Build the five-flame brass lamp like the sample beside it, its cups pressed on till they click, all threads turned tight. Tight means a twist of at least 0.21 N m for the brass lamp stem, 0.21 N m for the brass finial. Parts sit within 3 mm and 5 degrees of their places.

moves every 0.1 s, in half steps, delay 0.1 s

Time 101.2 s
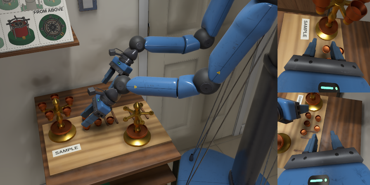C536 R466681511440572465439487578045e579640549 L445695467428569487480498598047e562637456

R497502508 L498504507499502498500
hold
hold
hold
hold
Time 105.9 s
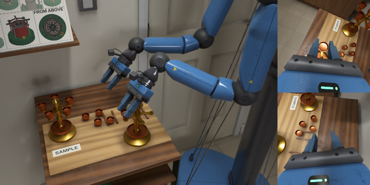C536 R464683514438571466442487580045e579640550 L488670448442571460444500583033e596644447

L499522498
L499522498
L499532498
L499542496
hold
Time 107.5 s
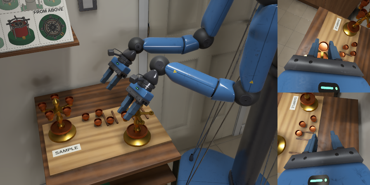C536 R464683514438571466442487580045e579640550 L488673448441571461444499583033e597644447

hold
L500494500499498498512
hold
L500494500498500501500
hold
hold
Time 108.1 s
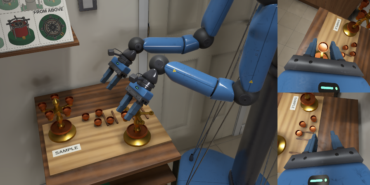C536 R464683514438571466442487580045e579640550 L487672448442571460443500582045e597644447

hold
hold
R493512481496500501503 L495476493505498502500
R484524459491500504500 L491456482509494507500
R479534444488500502500 L494474457515486511500
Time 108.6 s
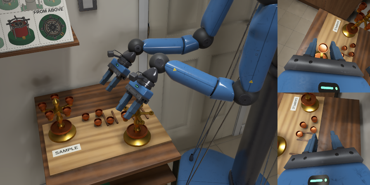C536 R463685511437570465442488580045e578640549 L487668447441571461442497582045e597644447

R474540437485502501500 L502506437523482515500
R473540435485502501500 L511524427525478516500
R476538438487502499500 L518526429525476514500
R481530451490502497500 L516522442519480510500
R487522466495502498500 L512516459514486508500
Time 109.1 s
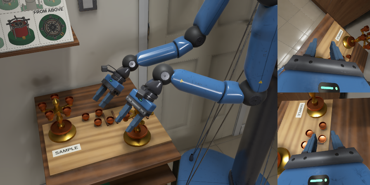C536 R456695494437564457443498582048e567635543 L489671430439571465430473566045e602643447

R494510485 L505508479506492504500
L502502495
L500498500500500500500
hold
hold
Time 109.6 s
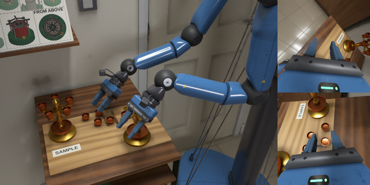C536 R455697491437564457444500583048e563632541 L490672426439571465428468562045e604643448

R502516499
R502532499
R500532500
R498526501
R501514502
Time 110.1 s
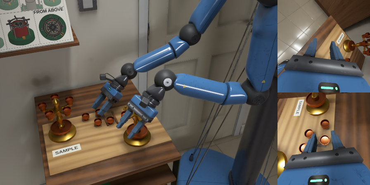C536 R455703491437564457443500582048e561631540 L490672426439571465428469562045e604643448

R503504501
hold
hold
hold
R498500501500500500460
R498500501500500500460
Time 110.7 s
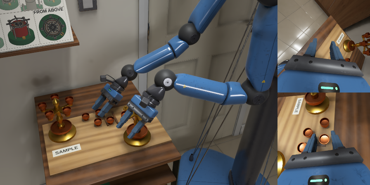C536 R455704491437564457444500583048e560630540 L490672426439571465428469562045e604643448

R500498500500500500460
R502498499500500500460
R502500499500500500467
hold
hold
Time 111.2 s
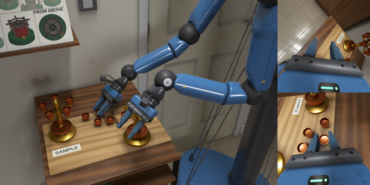C536 R455704491437564457444500583032e560630540 L490672426439571465428469562045e604643448

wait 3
R508474493499496503500
R518448485497490503500
R532432477497482503500
R542422469496476506500
R546420463498472505500
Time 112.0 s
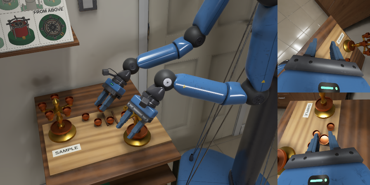C536 R460693487440562450436500577032e567634542 L490672426439571465428469562045e604643448

R547420461499468503500
R549428460498466501500
R552438457500466500500
R557448453502466499500
R558458450502466499500
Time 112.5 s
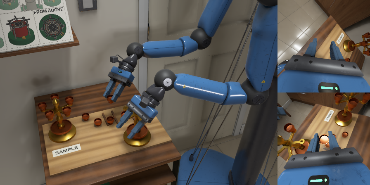C536 R472675478454561435418499557032e574638544 L490672426439571465428469562045e604643448

R558468450503466497500
R555478453505468496500
R543492462503476497500
R531506475501482497500
R517506487501490497500
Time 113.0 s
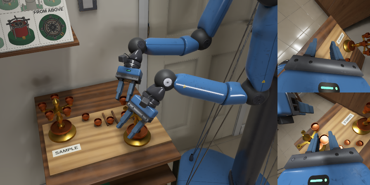C536 R488667464477564427405499530032e574637541 L490672426439571465428469562045e604643448

hold
hold
hold
R498506501
R498514501
R500518500
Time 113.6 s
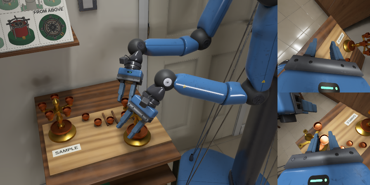C536 R489668463479564426404500527032e573637540 L490672426439571465428469562045e604643448

R503520501
R503524501
R501524497
R502534499
R504540499
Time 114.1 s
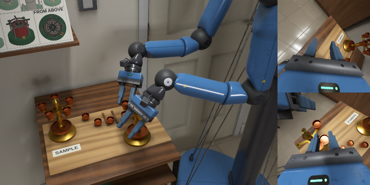C536 R489671463479563426404499527032e573637540 L490672426439571465428468562045e604643448

R503542497
L495504498
hold
hold
hold
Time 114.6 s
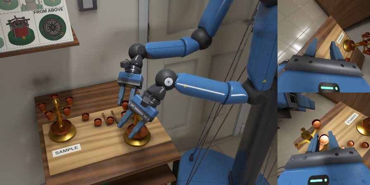C536 R489673463478562425404499527032e573637541 L490672426439571465428468562045e604643448

R504522499
R502510499
R502502499
R500496500
R500494500
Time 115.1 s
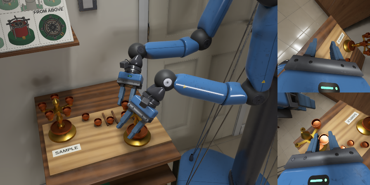C536 R489673463479564426404499527032e574637541 L490673426439571465428469562045e604643448

hold
hold
hold
R500494500499500498513
hold
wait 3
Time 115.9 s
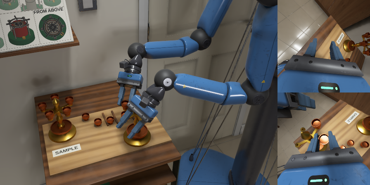C536 R488672463479564426404500527036e573637540 L490672426439571465428469562045e604643448

hold
R503504501500500500500
hold
hold
hold
R502476512500504500500 L500500500500500500503
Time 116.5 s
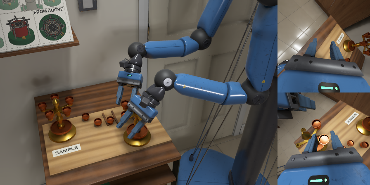C536 R488672463479564426404500527045e573637540 L490672426439571465428469562045e604643448

R502452527501508504500 L497498503
R504454556502518506500 L475486518498506505500
R506468583503528507500 L449474535495510508500
R507484596504532505500 L429466549494514511500
R506494599505534502500 L420462559494516511500
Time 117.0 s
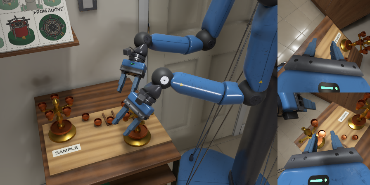C536 R490663475467564431408496540045e582640546 L484670430435568466431467565048e600644447

R506502599506534500500 L430470574493518509500
R507502596506534498500 L446480589492522507500
R508502593506534498500 L473496598491524504500
R510502593506534498500 L495508605492526501500
R510502593504534499500 L507514607494526500500
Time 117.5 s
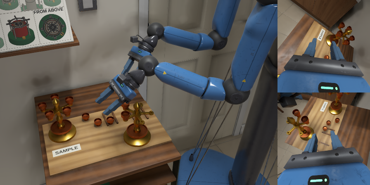C536 R491662502447567448426493566045e597643553 L468664452425561474447469579048e588643449

R509502591504536499500 L509514608494526500500
R508502589506536498500 L511518607493526498500
R507500585506534498500 L508520606493526498500
R505500569504526499500 L509526602491526499500
R504502550502520499500 L509536591490524495500
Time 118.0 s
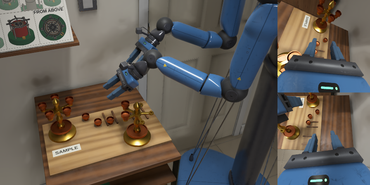C536 R494663527435570470451491587045e608644556 L470668482421560489468475591048e587643452

R504500526 L501560542486512490500
L493584488484500485500
L490592450485494482500
L488584436485490484500
L491566443488490485500
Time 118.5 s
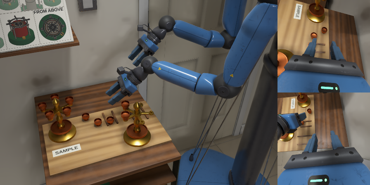C536 R495663534433571477459491591045e611643556 L470686488426566486474491596048e582642456

L495548459491492488500
L498526479
L500506494
hold
R500500500
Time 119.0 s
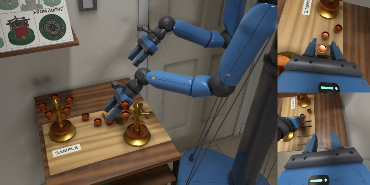C536 R495663534433571477459491591045e611644556 L468698479433571478468500595048e578641457

hold
hold
L503516501
L503530501
L503532501
L500526500499500498500
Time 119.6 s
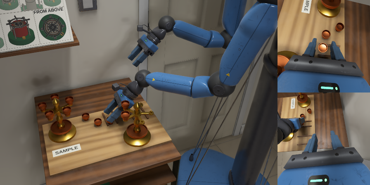C536 R495663534433571477459491591045e611644556 L469701479433571478468500595048e578641457

L500514500
hold
hold
hold
hold
L500500500500500500460
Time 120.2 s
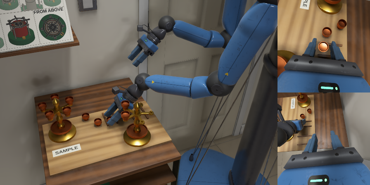C536 R495663534433571477459491591045e611644556 L469705479433571477468500595048e577641457

L500500500500500500460
L500500500500500500460
hold
hold
L500498500500500500462
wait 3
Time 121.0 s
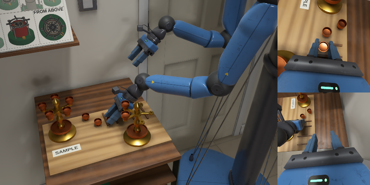C536 R495663534433571477459491591045e611644556 L469705479433571477468500595033e576641457

hold
L512472508501502504500
L525442516504506509500
L540424525505510513500
L546414532508512516500
L543406533511512517500
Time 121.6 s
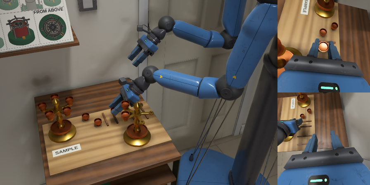C536 R495663534433571477459491591045e611644556 L475691483427567484473495596033e585643454

L537400529512510519500
L532398522512508519500
L534402511511506517500
L549428477503500507500
L565462445497496497500
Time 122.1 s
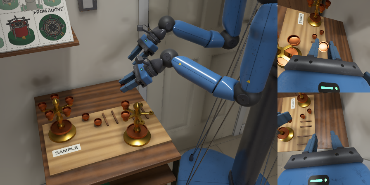C536 R495663534433571477459491591045e611644556 L486665488417555496483482597033e598644446

L574488425491494488500
L574506414488490481500
L571516411488488479500
L568520416488488479500
L556524434488488481500
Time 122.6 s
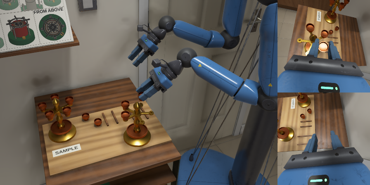C536 R495663533433571477459491591045e611644556 L505664466426566484474493596033e614641436

L539526455492490486500
L519518478
hold
hold
hold
L500500500
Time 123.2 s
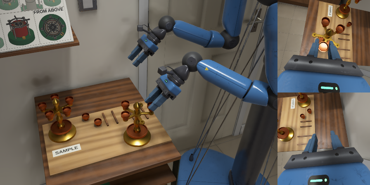C536 R495663534433571477459491591045e611644556 L512668458433571477468500595033e621639434

L500502500
L501506502
L501510502
L500514500
L499518498
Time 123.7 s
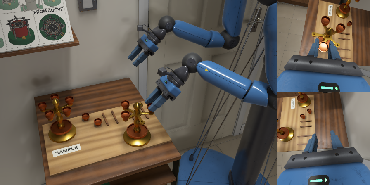C536 R495663534433571477459491591045e611644556 L512670458433570478468500595033e621639434

L497520499
L497522499
L496532500
L493540498
L493540498
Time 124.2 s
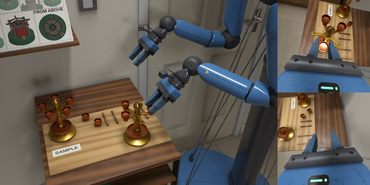C536 R496662534433570477459491591045e611643556 L512672458431569477468500595033e622639434

L495534498502500493500
L495530498
hold
hold
L497516499
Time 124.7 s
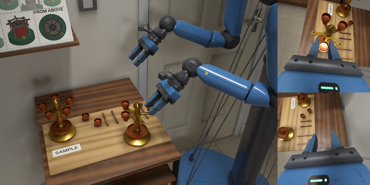C536 R496663534433570477459491591045e611643556 L512674458431569477468500595033e622639434

L499508498
L500500500
L500496500
L500494500
hold
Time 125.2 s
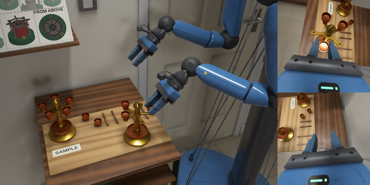C536 R495663534433571477459491591045e611644556 L512674458433571478468500595033e622639434

hold
hold
L503494501500500500513
hold
hold
hold
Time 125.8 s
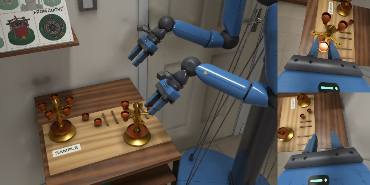C536 R495663533433571477459491591045e611644556 L512673458433571478469500595040e622639434

hold
hold
hold
hold
hold
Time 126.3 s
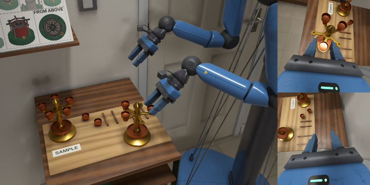C536 R495663534433571477459491591045e611643556 L512673458433571478468500595046e622639434

hold
hold
R485512478499496503503 L490474497501500502500
R469526452495492504500 L476446494504498505500
R459536437493490505500 L451436491507498508500
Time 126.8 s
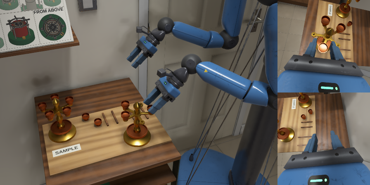C536 R493665530433569475457491590045e610644556 L511669458432570478468499595046e621639434

R451540429494490507500 L428438485509498512500
R450542425494490507500 L409454481509500512500
R450542425493490505500 L400476478505504509500
R452542426493492505500 L400502478503506503500
R452542426493492505500 L402524480501508497500
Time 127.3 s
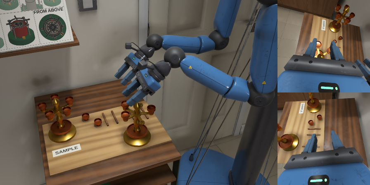C536 R479676511432564465449494586048e598643553 L488657454427566483470490595046e608643444

R452542426493494503500 L404536479500510494500
R451542427494494502500 L409540479502510493500
R451542427496494501500 L425536484502510493500
R452542426496496500500 L444526489502508495500
R453542428497498497500 L473514496501504497500
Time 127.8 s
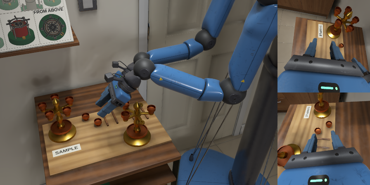C536 R465688490433561458445497583048e580640545 L464666448429570491477490597046e585643448

R456540431500498494500 L494504500
R465532443502498493500
R476524460502498493500
R487514482
hold
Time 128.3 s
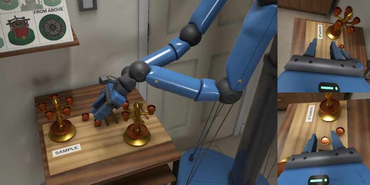C536 R456697475437564457443500582048e560629533 L462667448430571492478490597046e582642448

hold
R503498501
hold
hold
hold
R499500498
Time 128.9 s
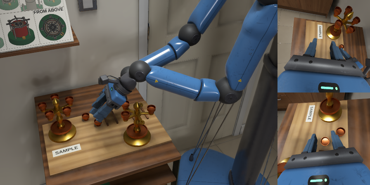C536 R456697475437564457443500582048e559628533 L462667448430571492478490597046e582643448

hold
hold
hold
R500514500
R500530500
